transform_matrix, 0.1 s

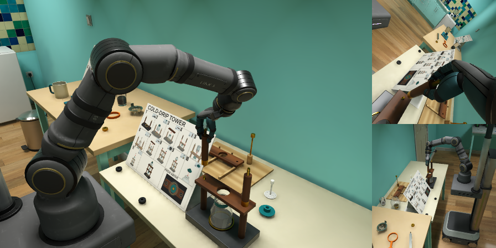R 466 -56 314, -2 2 -100, 6 100 2, 15, tips 13 24 104, 18 53 105, 4 51 104. Base. Camera -52 -550 708, 60 67 -44, 74 -67 -1
matrix: -0.998 0.060 -0.017 0.466 0.060 0.998 0.020 -0.056 0.018 0.019 -1.000 0.314; gripper: 0.015; thumb: 0.013 0.024 0.104; index: 0.018 0.053 0.105; middle: 0.004 0.051 0.104
base: 0.000 0.000 0.000

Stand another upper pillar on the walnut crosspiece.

matrix: -1.000 -0.001 -0.018 0.466 -0.001 1.000 0.018 -0.056 0.018 0.018 -1.000 0.281; gripper: 0.000; thumb: 0.015 0.039 0.100; index: 0.017 0.043 0.102; middle: 0.004 0.048 0.104
